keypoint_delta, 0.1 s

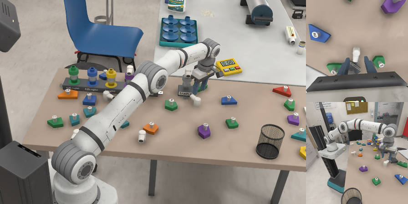R 264 1017 1541, -8 99 9, -72 0 -69, 44. Base. Camera 1109, 3 58 81, 100 -5 0

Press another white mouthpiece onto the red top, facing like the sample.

R498507499504501500498501506 B500500500
